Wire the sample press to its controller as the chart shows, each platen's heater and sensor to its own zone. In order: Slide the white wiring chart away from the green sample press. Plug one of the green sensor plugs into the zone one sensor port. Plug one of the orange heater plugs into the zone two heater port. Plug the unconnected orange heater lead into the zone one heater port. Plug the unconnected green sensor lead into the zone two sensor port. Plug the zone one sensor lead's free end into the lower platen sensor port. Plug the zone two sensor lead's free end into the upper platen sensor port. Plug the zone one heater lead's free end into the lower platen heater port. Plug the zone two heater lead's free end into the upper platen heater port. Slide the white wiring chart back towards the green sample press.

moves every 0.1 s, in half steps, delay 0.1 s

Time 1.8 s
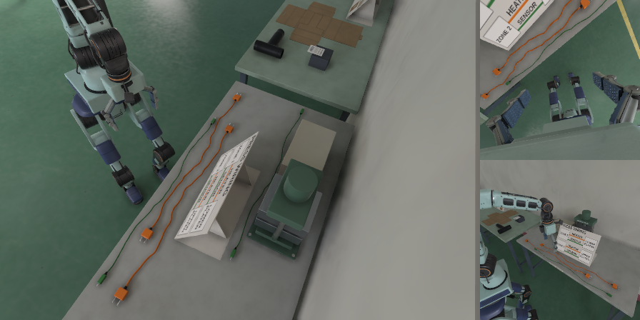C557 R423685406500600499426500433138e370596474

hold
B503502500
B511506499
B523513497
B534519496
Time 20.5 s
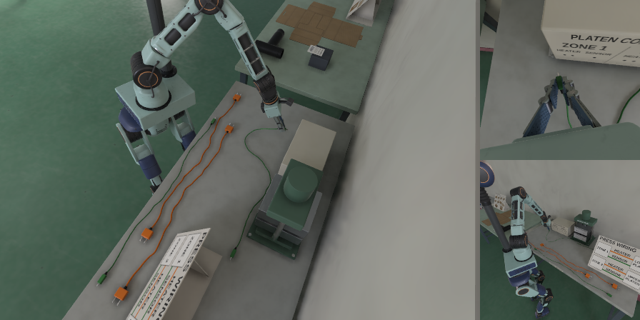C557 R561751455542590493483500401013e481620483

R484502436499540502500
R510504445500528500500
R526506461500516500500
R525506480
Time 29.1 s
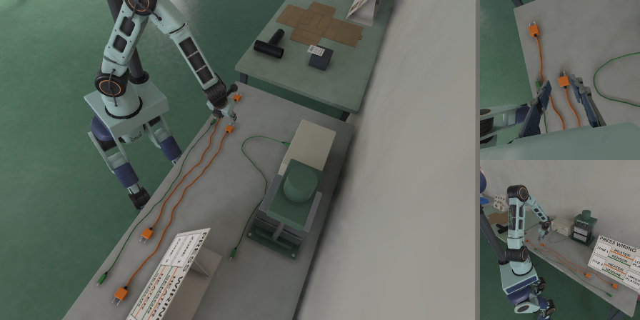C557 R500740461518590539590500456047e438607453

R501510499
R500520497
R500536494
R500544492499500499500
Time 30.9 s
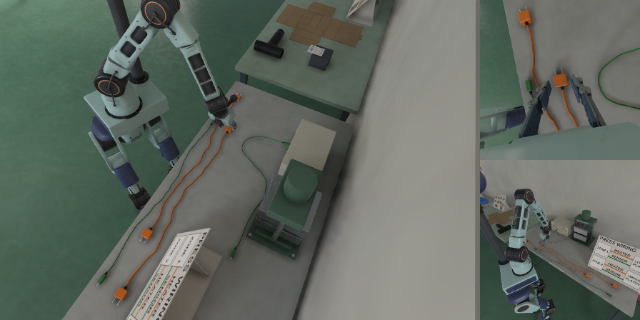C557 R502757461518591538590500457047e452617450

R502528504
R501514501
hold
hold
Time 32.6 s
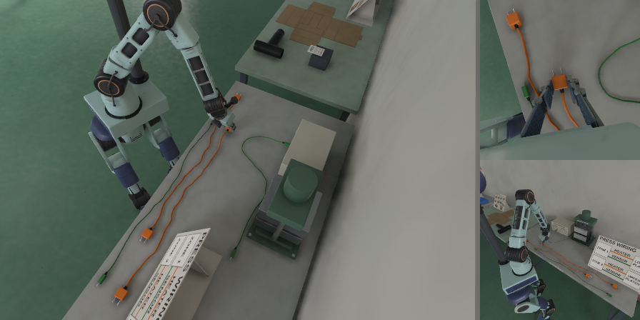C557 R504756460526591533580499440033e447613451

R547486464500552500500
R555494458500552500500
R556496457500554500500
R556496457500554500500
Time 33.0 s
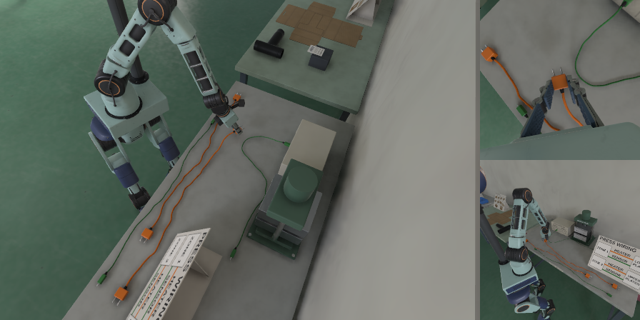C557 R514753452536591521550500414033e448614452

R557496460499554499500
R558496458499556499500
R556496457500556500500
R556496457500554500500
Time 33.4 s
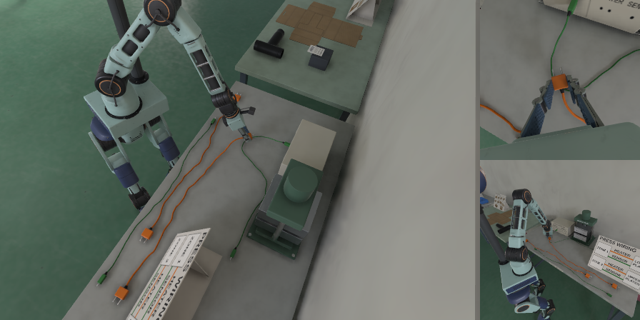C557 R526752443542591505511500401033e451617458

R559498457499552499500
R566498452497552500500
R571498454499550499500
R569498458499540499500
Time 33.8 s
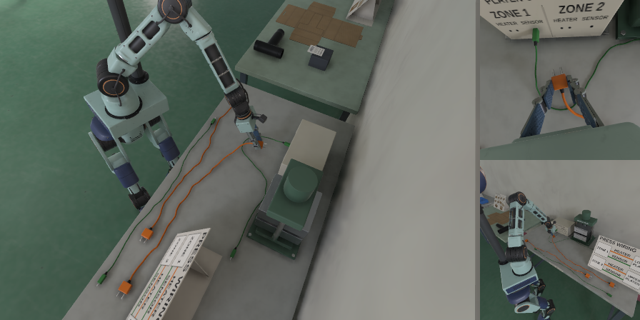C557 R539752433540591489473500404033e459630477

R562502462499526499500
R550504473499514499500
R533504482
R515502492
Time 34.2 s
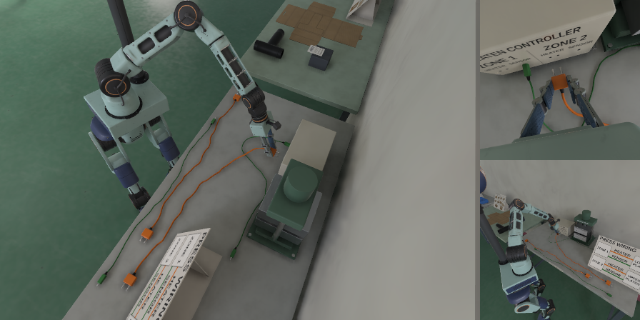C557 R552753426537591482457499410033e466641481

hold
hold
hold
hold
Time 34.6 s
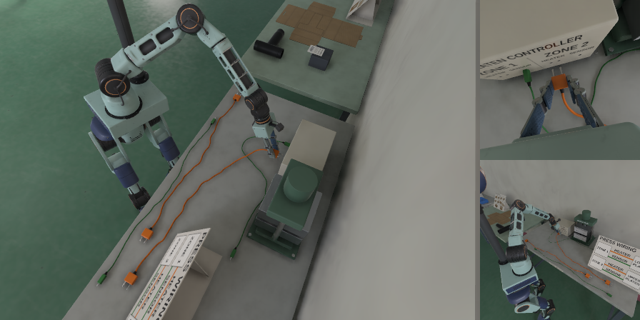C557 R553753425538591481457500410033e466641480

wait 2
R507498496
R514496491500502497500
R517496491
R517498491
R519500491
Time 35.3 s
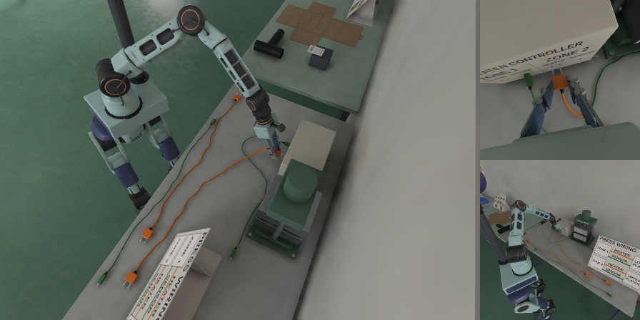C557 R556752424539590481456500410033e467643480

R519502491
R521498489
R524498489
R524498489
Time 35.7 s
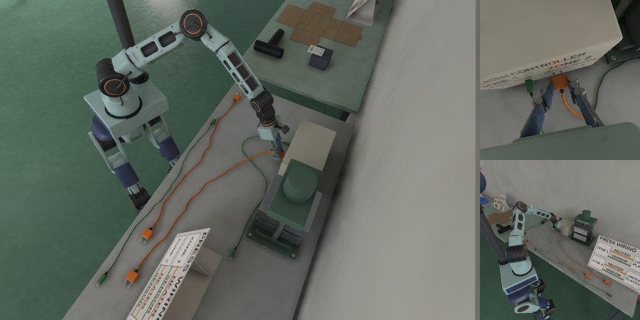C557 R559752422538591481456500410033e470646478

R525500488
R522500488
R517500491
R510500495
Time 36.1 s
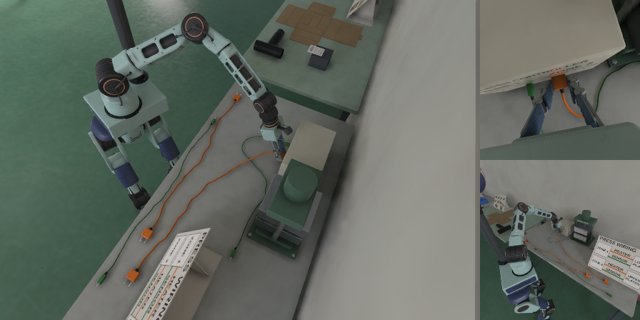C557 R560752422537591482456500410033e470648478

R501500499
R500498500
R497498500500500497500
R497498500
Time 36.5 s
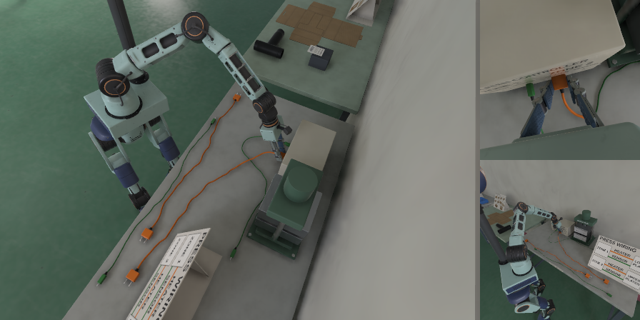C557 R560752422538591481456500410033e470646478

hold
hold
R497498500500500500515
hold
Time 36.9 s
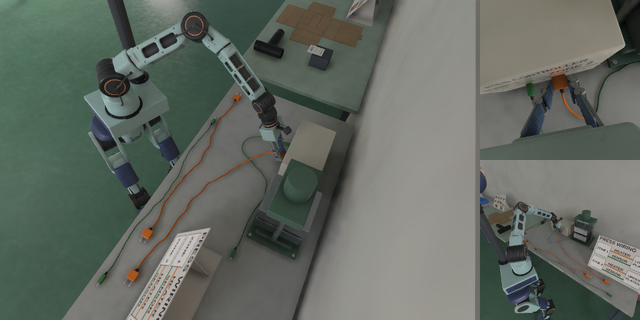C557 R560752422539590481457500410034e470646478

hold
hold
hold
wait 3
R496490502
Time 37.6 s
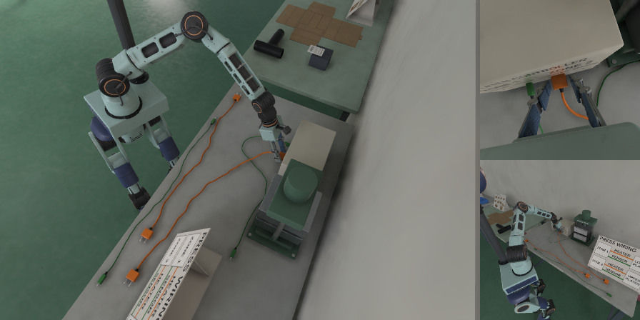C557 R560752422539590481456500410048e470646478

R489476506
R479458513500498500500
R465446522500494500500
R445446539500486500500e445424509
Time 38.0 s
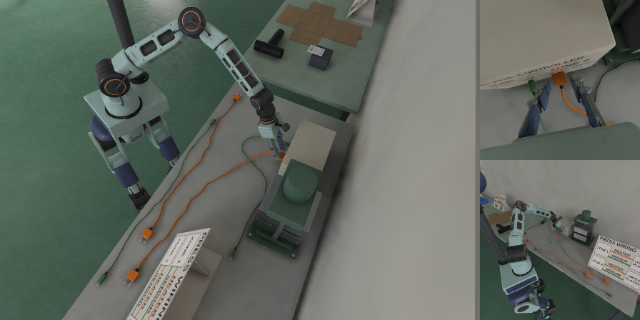C557 R557746424539590482458500409048e464639481

R428454553501478501500e434414504
R427462555500478503500e434424504
R437468550500480503500
R455478537500486503500
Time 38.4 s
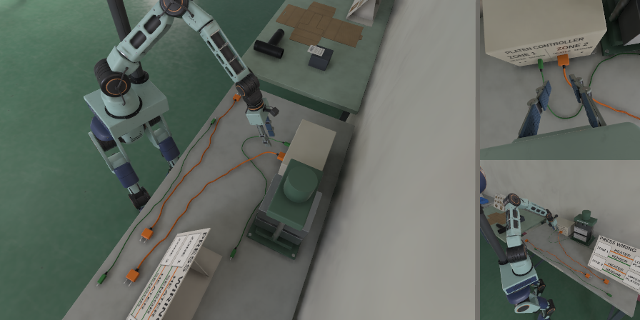C557 R542736434542590488471500404048e450622481

R471488522500490503500
R488496510
hold
hold
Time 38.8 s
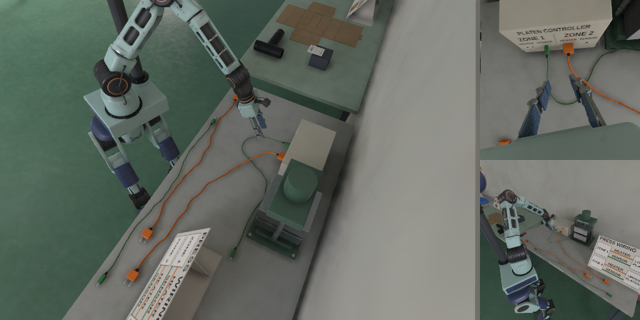C557 R537733439542590490477500403048e446618481

R501500499
hold
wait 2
R501500501
R504500504500496497500
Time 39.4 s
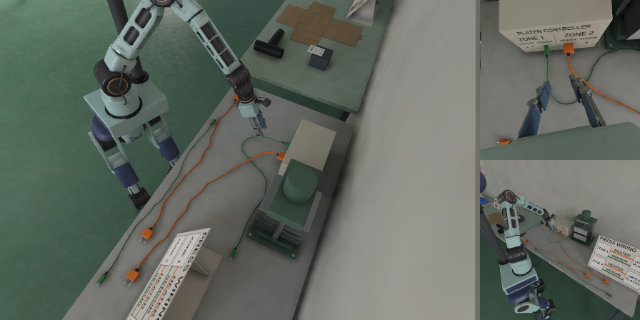C557 R537733439541591490477500403048e447619481

R507500507500494497500
R510500507498492496500e501502499
R515502511497490494500e501504501
R516502512496490493500e501502499
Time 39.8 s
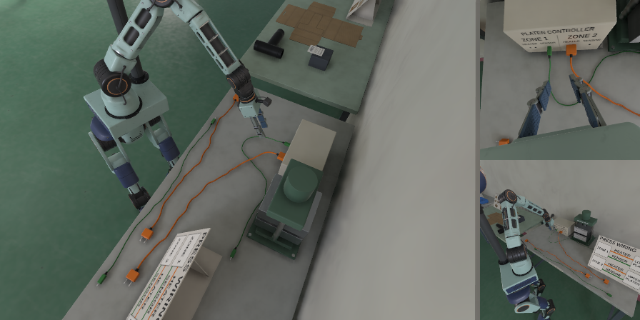C557 R539733440544589492482500402048e447619481

R520500511497488492500e503500497
R520500513495486490500e504500496
R522500512493486490500e503500494
R522500512493486490500e501500493
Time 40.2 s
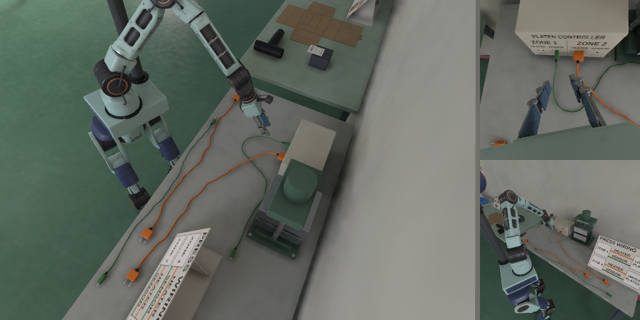C557 R543734443550586493491497400048e447619480

R523500511491484489500e504500493
R522500509490484490500e504498493
R519500509487484491500e503498491
R516500509486486492500
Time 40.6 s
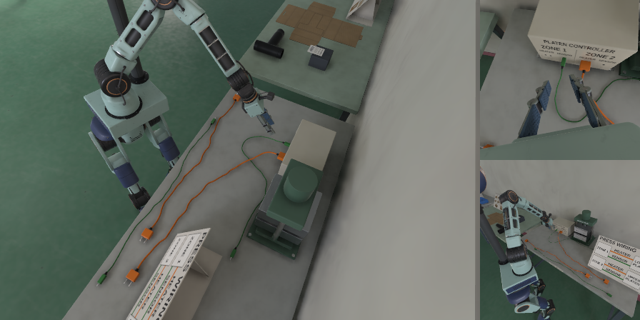C557 R548734445557582493502490401048e448619479

R512502508486486492500
R510504510486486495500e502498489
R506506505484488496500e502496489
R502506507484488499500e500496492
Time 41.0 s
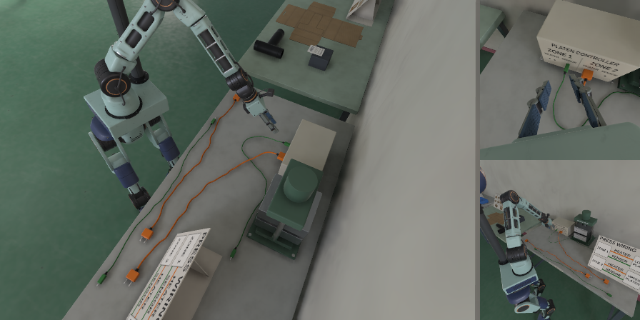C557 R551734447562578490511479403048e449619477

R493510510485488502500e500498492
R491512513485488505500e498496490
R485514516485488508500e500496492
R481516520486488509500e498494490
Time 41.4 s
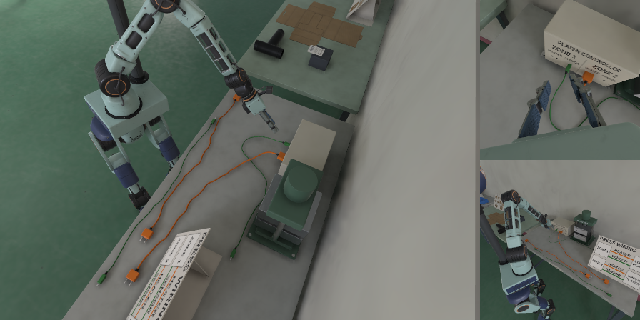C557 R549737449561578486520468408048e449618475

R474520525489486512500e498494490
R468522528492486514500e498494487
R466524531493484516500e498494487
R460526540496482519500e498496487
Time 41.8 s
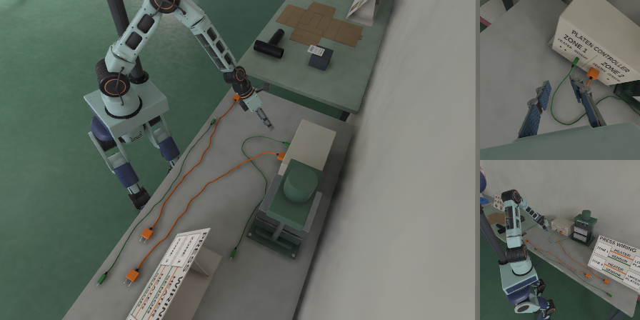C557 R543741455555582486532463413048e448617473

R458524545498480520500
R456522550499480521500e497494486
R455520554501478520500e498496490
R454520564505476518500e498496490
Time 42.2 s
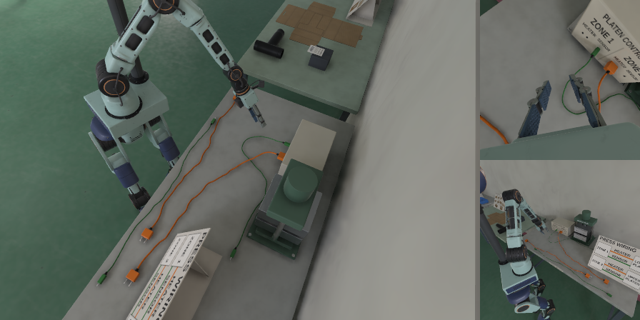C557 R534746465544589491549468419048e447616471

R456516562508476518500e498496487
R456512565509474517500e498496487
R459508568512474514500e497494489
R459504568513476512500e498496490
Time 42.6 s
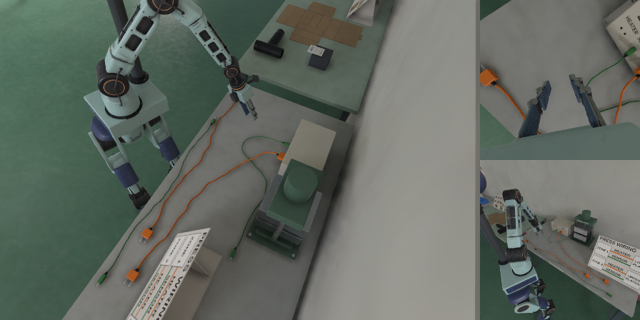C557 R525749479534594503567479429048e446615470

R461500568515476511500e500496489
R466496566514476508500e500496489
R471494563516476507500e500498492
R475492559514478505500e500498492
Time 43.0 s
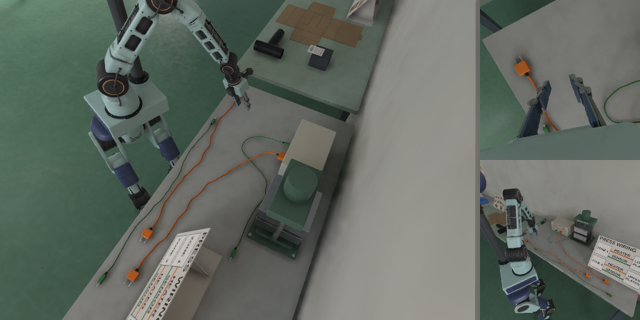C557 R517749493525595518580490440048e446614469

R476490555513480504500e500498492
R479488549513484501500e498498493
R483488544513486501500e498498493
R487488537511486500500e500498494
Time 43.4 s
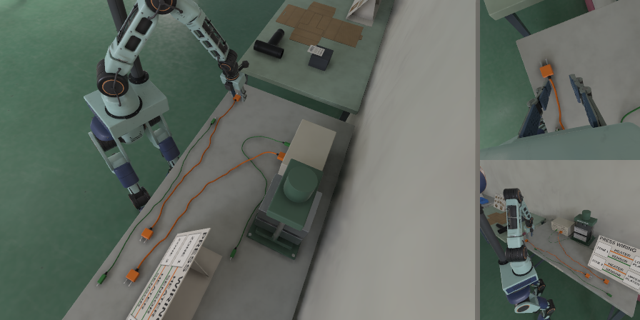C557 R512747505520593530587497451048e445613468

R488490530508488500500e500500494
R492492523507492501500e500500497
R495494517506496500500e500500497
R496498510e500500497
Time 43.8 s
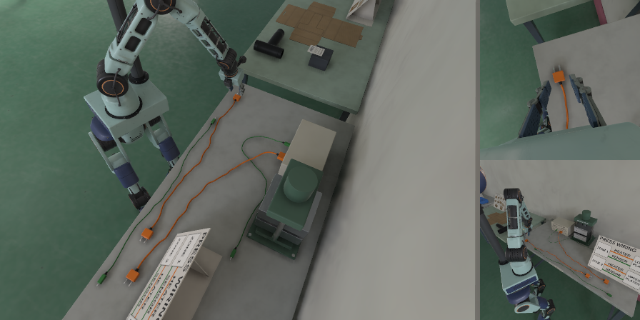C557 R510745511518591537591500458048e445613467

R497500503503498500500e501500499
Re501500499
R500500500
hold
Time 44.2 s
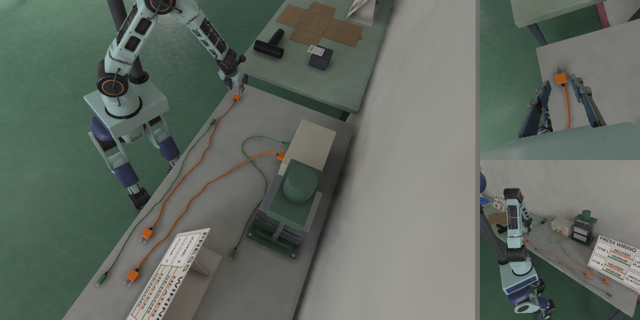C557 R509745512517590539591500459048e445613467

hold
R501508501
R502520504
R503538508499500499500
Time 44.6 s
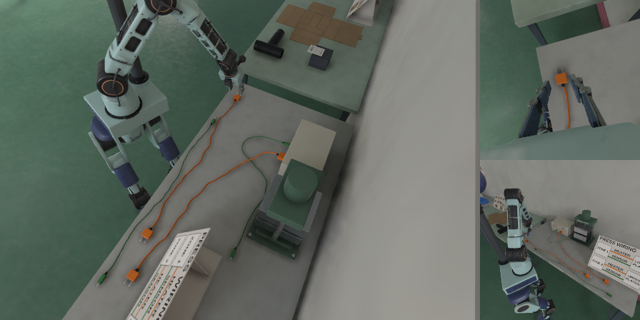C557 R510747512517590539591500459048e447614467

R506554511
R506556511
R504548507
R502534504
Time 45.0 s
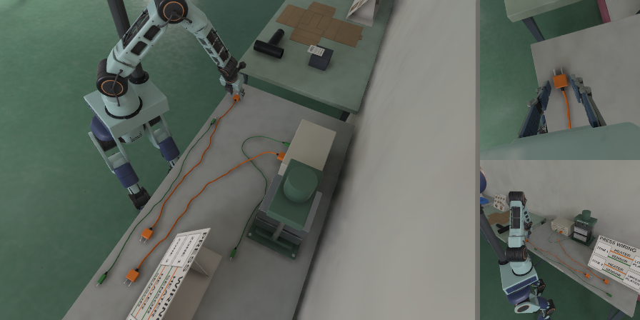C557 R511758515518591538591500459048e455621466

R502526504
R500516503
hold
hold
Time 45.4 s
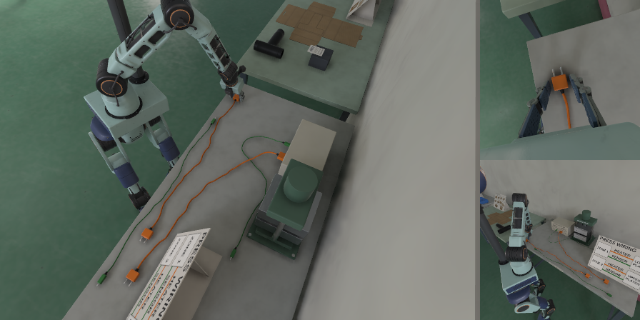C557 R511762515518591538591499459048e457624465

R500498500500498500460
R500500500500498500460
R500500500500500500460
R500500500500500500462
